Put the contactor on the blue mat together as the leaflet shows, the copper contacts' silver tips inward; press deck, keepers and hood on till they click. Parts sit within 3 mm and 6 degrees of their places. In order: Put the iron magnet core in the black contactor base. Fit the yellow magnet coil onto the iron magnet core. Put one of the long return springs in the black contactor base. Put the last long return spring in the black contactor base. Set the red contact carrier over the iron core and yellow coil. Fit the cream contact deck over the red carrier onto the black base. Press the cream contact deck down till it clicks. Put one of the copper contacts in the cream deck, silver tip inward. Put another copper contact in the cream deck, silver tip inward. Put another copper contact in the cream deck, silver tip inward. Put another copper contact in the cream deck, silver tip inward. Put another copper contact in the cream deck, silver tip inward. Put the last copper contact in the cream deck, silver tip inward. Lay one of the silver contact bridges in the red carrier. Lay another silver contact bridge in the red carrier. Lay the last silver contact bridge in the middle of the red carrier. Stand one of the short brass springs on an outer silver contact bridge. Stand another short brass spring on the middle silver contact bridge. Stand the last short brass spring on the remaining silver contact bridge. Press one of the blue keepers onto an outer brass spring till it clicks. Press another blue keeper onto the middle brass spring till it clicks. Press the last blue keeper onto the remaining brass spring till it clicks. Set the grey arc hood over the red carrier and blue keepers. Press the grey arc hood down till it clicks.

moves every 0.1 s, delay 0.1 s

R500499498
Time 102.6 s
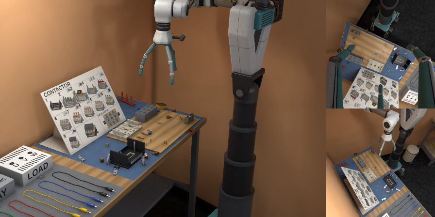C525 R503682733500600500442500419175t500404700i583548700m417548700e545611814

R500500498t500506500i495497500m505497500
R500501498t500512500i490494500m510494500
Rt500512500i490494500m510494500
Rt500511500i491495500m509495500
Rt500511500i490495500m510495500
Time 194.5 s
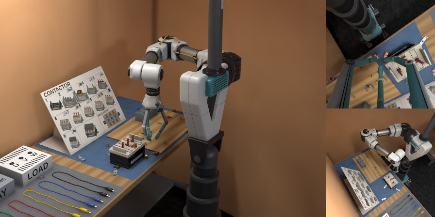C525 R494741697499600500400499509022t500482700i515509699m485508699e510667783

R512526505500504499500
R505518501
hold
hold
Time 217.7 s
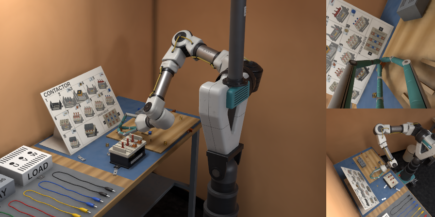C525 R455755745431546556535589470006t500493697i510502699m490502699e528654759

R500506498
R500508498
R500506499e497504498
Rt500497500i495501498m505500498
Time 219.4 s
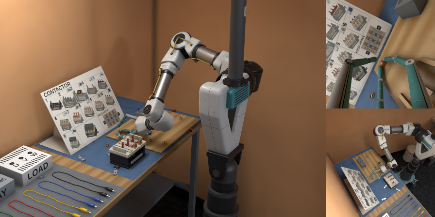C525 R455757745431546556535589470025t500481700i516509699m484508699e527656758

R497484503481500476500e534455515
R497483503477500471500m499505501e541462518
R494483502475499468500e539482519
R491486502473498467500m501497500e534506520
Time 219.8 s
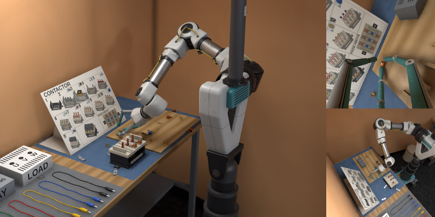C525 R455756746446570547554572456028t500481700i516509699m482514700e535644762

R489488503472496467500m502496499e519520515
R489491504472496468500m502496499
R490493504474496471500
R493497502478496476500m500499500
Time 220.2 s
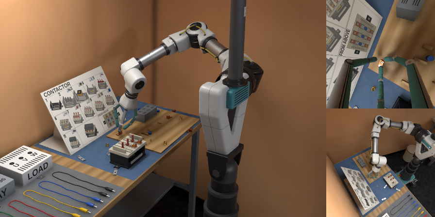C525 R455754746478595521575530441026t500481700i516509699m483510699e542647767

R496498500485497484500
hold
hold
hold
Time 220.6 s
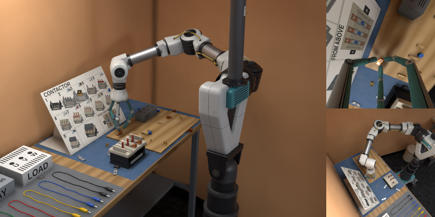C525 R454754745500600501581500441025t500481700i516509699m483509699e537654765

R501499498500500500500
hold
R500503499
R500511499
R500515499500501501500
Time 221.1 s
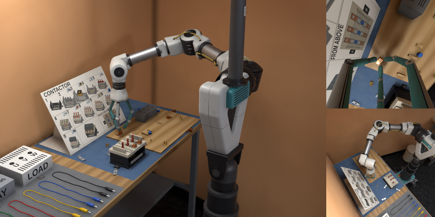C525 R454754745501600500581500441025t500481700i516509699m483509699e537654765

R501513498
R500507498
R501502498500500500500
hold
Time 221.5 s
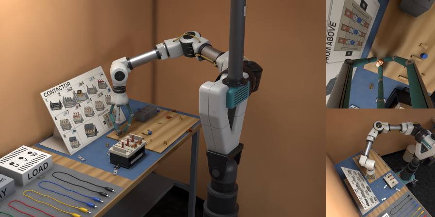C525 R454758745500600500580500440025t500481700i516509699m483509699e536656765

R500499499
Rt500506500i496498500m504498500
hold
Rt500506500i496498500m504498500
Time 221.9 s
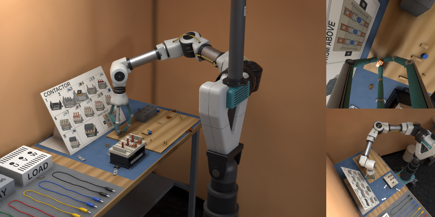C525 R454759745500600500580500440020t500484700i515508699m485508699e536657765

Rt500506500i496498500m504498500
Rt500506500i496498500m504498500
Rt500506500i496497500m504497500
Rt500503498i495497498m504497498
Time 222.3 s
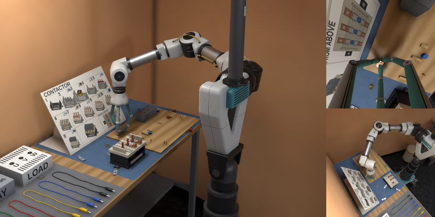C525 R454759745500600500580500440011t500490700i511507700m489507700e536657765

Rt500506497i491495496m508495496
hold
hold
R501488498500488500500m508497497
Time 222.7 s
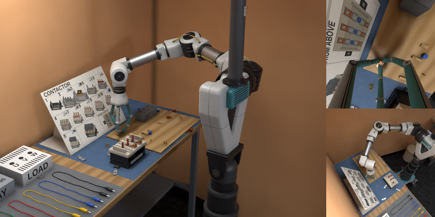C525 R454759745500600500580500440009t500491699i510506699m489505699e536657765

R501477495500476500500
R501466488500465500500
R502462479500461500500
R503466467500458500500e499483497
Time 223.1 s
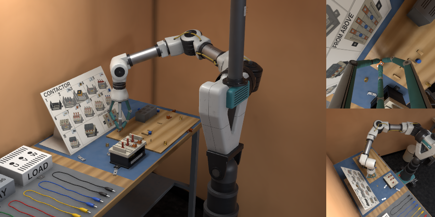C525 R454751743500600500594500465009t500492699i510506699m490506699e537654765

R504472457500458500500
R504478445500458500500
R504480436500458500500
R505482431500458500500
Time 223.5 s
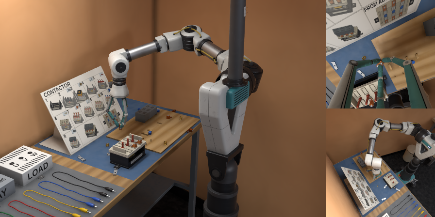C525 R456742728500600500599500513009t500492699i510506699m490506699e536649764

R506482430500458500500
R506484436500458500500
R505486443500458499500i492497497m508498498
R504493454500458499500e482499485
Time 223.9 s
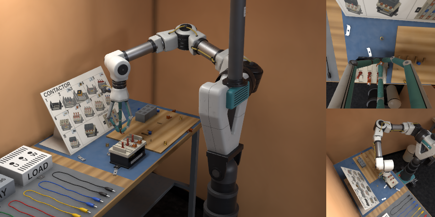C525 R458737706500600500581500559009t500492699i510506699m490506699e529646758

R503501465500460500500e486502489
R502512479500471500500
R502519489499483500500
R501516496
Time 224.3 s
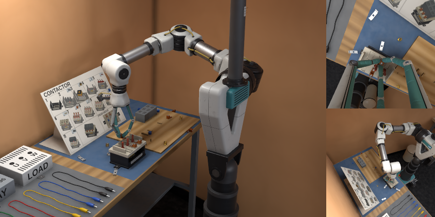C525 R459738695500600501549500587009t500492699i511506699m490507699e523646753

hold
Rt500504499i491497497m508496497
R500499499
hold
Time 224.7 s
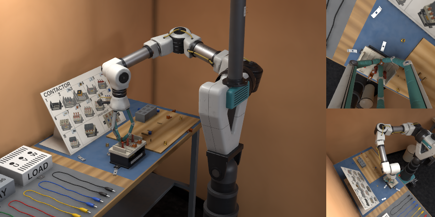C525 R459741695500600500546500589009t500492699i510507699m490506699e522648753

hold
R500500498501500500500
R500501498501501500500
R500502498
R500503498
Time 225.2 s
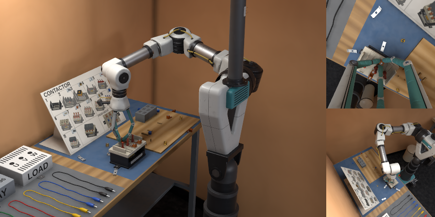C525 R459742695500600500546500589009t500492699i510507699m490506699e522648753

R500504498t500503499m509497497
R500504499
R500503499
hold
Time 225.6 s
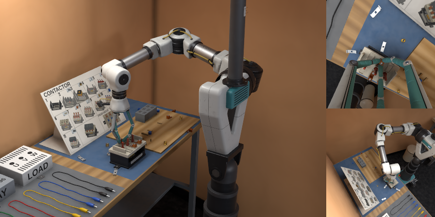C525 R459743695500600500547500588009t500492699i510507699m490506699e522649753

hold
hold
Rt500502500i496498499m504499499
Rt500500501i499500500m500500501
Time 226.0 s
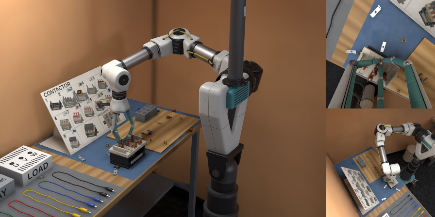C525 R459744695500600500547500588009t500492699i510506699m490506699e522649753

Rt500499500i501501500m499501500
Rt500498499i501501500m498501500
Rt500498499i502501500
Rt500497500i502502500m497502500
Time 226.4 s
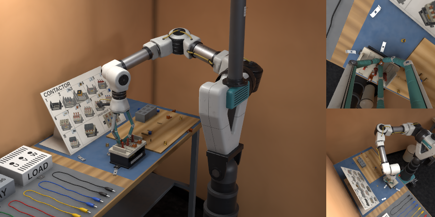C525 R458744695500600500547500588012t500490699i512507700m489507699e522649753

Rt500497500m496503500
Ri500500499m495503501
hold
Rm495503501
R501493498
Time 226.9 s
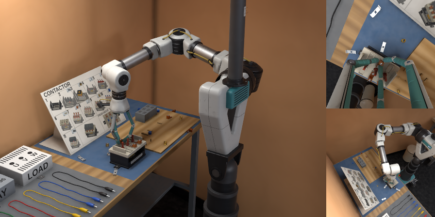C525 R458744695500600500547500588016t500487699i513508699m487508698e522649753

R501482498
R502472502500499500500t500495500i503502501m497502501
R505468508500497500500m500499500
R512474520500496500500m501499500
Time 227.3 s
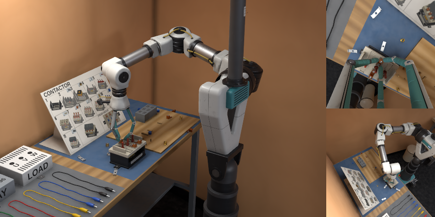C525 R459739695500600500547500588021t500485699i513508699m482511699e523647753

R521486535500495500500
R529497550500495500500i501500500e546498532
R536506560500495500500
R539510565500495500500
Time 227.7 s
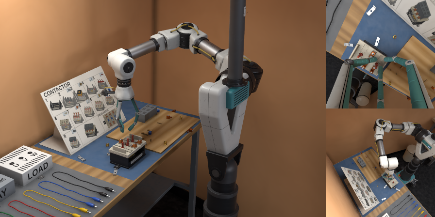C525 R466734708500600500541500591025t500482699i516510700m483510699e537645764

R540512567501495500500
R540513567501494499500
R540513567501494499500e562512522
R540513567500494499500e561510518
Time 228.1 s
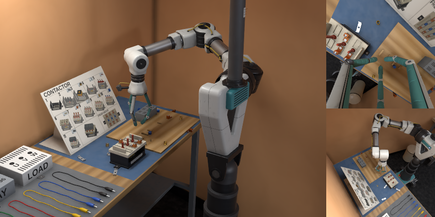C525 R479738731499600500535500594025t500482699i516510700m483510699e558649774

R540513567500495500500
R540514567500495500500
R540514568501495500500
R540513567501495499500
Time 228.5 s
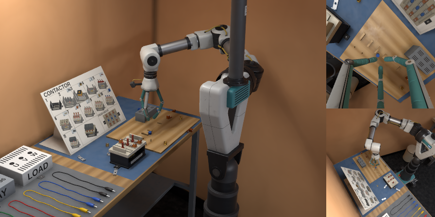C525 R491742752499600499530501595025t500482699i516510700m483510699e574652778

R540512567501495499500
R538512563501495500500e541510500
R535512558501494500500e536508498
R528513546501494500500
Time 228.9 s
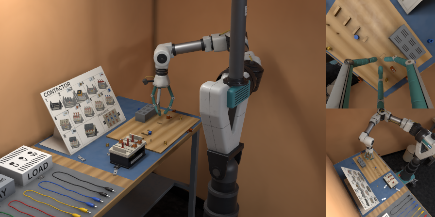C525 R504747775500600500524500597025t500482699i516510700m483510699e591656779

R519516531501494500500
R511516516
R504510506
hold
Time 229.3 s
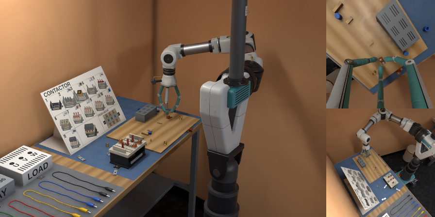C525 R512753788500600500518500598025t500482699i516510700m483510699e598659779

hold
hold
hold
hold
hold
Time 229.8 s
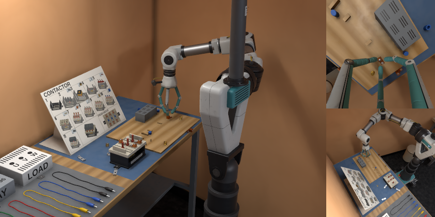C525 R512754789500600500517500598025t500482699i516510700m483510699e598659779

hold
R500500497
R500503496
R500508496500501500500
R500511497
R500510498
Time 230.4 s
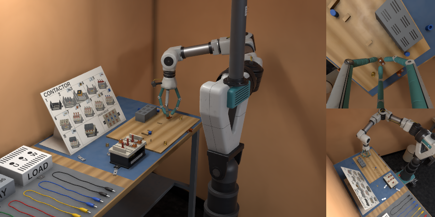C525 R512756788500600500518500598025t500482699i516510700m483510699e598659779

R500507499500500500500
R500504499
hold
hold
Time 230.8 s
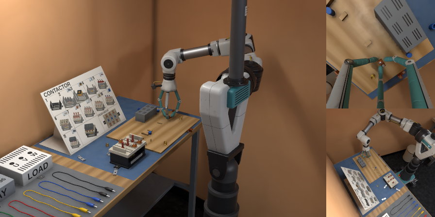C525 R512758788500600500518500598025t500482699i516510700m483510699e597660779

Rt500502500i497498500m502499500
Rt500504500i495497500m504498500
Rt500504500m504498500
Rt500504500i495497500m504498500
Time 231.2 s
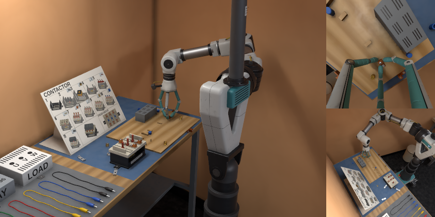C525 R512759788500600500518500598018t500485699i513508700m486508699e597660779

Rt500504500i495497500m504498500
Rt500504500i495497500m504498500
Rt500501500i498499499m501499500
Rt500504498i493496497m506496497
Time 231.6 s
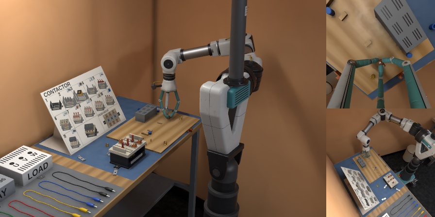C525 R512759788500600500518500598011t500488700i509506700m488507700e597660779

Rt500506498i492495496m508495497
Ri492495497m508495497
Rt500506498
hold
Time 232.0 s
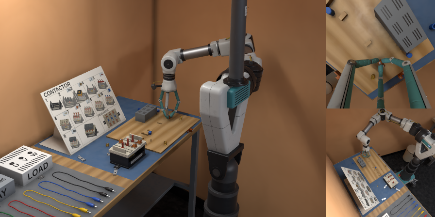C525 R512759788500600500518500598009t500488699i508505699m489506699e597660779

Rm508495497
hold
hold
R498490494500506500500
R494482488500512500500
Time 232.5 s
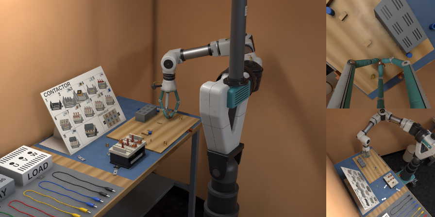C525 R512758788500600500520500598009t500489699i508505699m489507699e597660779

R485477473500518500500
R476478458500520500500e481488501
R468479444500521500500
R463479436500521500500
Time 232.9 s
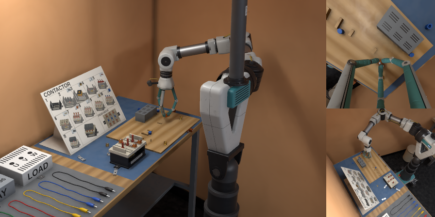C525 R506752779500600500538500593009t500489699i508505699m489507699e594658779

R462479432500522500500m507494497
R461479431500522500500e451487497
R462479431499522500500
R462479431499522500500
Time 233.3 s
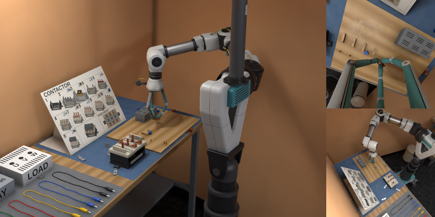C525 R492745754500600500562500578009t500488699i507504699m489506699e575652778

R462479432499522500500
R461478431500522500500e443485484
R461479431500521500500e441483479
R461479431500521500500
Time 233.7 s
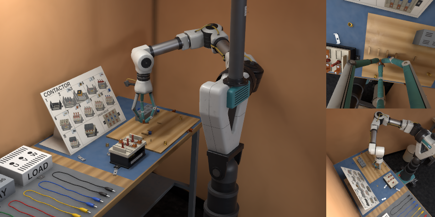C525 R480738734500600500578500562009t500488699i507504699m489506699e560649774

R462480431500522500500
R462479432500522501500
R463480433500522501500
R464481436499522501500
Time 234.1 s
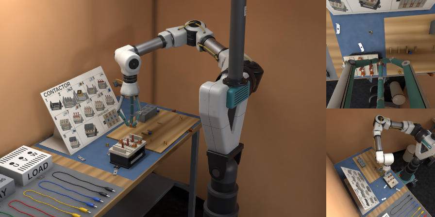C525 R467732711500600500591500541009t500488699i507504699m489506699e539643764

R469488443499522500500i494496498m508494497e457490464
R474497452499521500500e465495469
R481513465500521500500
R487526476500520501500
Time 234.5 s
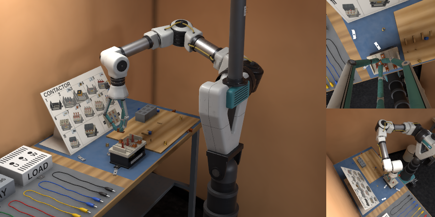C525 R457729692501600500599499516009t500488699i507505699m489506699e523640751

R493534487500516501500t500504499i497498499m506495498
R498532494
R500521498
R501510499500501500500
